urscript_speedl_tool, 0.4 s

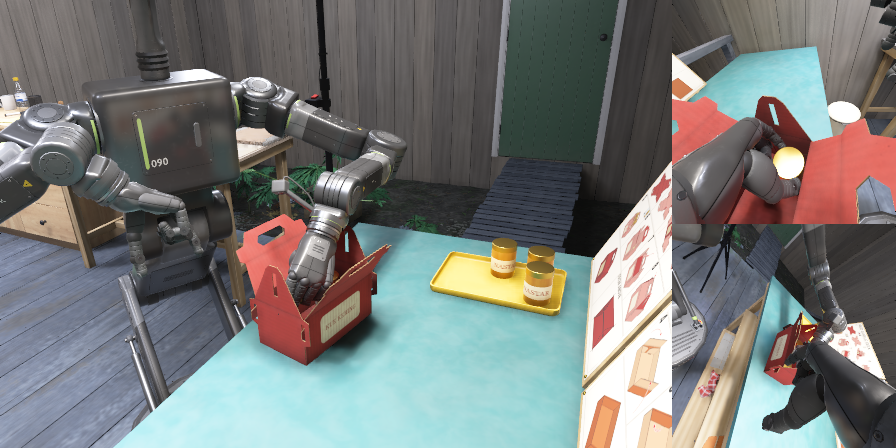R -287 362 725, 18 97 -18, 72 0 70, 57, tips 15 -2 124, 15 96 126, 7 44 74, -10 41 66, -21 39 60. L -116 479 754, -46 89 1, 1 0 100, 30, tips 16 -15 124, 15 -75 125, 6 -45 63, -10 -43 56, -22 -41 51. Base. Camera 554, -2 40 92, 100 5 0

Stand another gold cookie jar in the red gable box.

speedl(in_tool([0.000, 0.000, 0.000, 0.00, 0.00, 0.00]), a=5) # right
rq_move(103) # right
set_thumb([0.000, 0.000, 0.000]) # right
set_index([0.000, 0.000, 0.000]) # right
set_middle([0.000, 0.000, 0.000]) # right
set_ring([0.000, 0.000, 0.000]) # right
set_little([0.000, 0.000, 0.000]) # right
speedl(in_tool([0.002, 0.001, -0.001, 0.00, 0.00, 0.00]), a=5) # left
rq_move(161) # left
set_thumb([-0.001, 0.019, 0.001]) # left
set_index([-0.001, -0.021, 0.001]) # left
set_middle([0.000, 0.000, 0.000]) # left
set_ring([0.000, 0.000, 0.000]) # left
set_little([0.000, 0.000, 0.000]) # left
set_base([0.000, 0.000, 0.000])
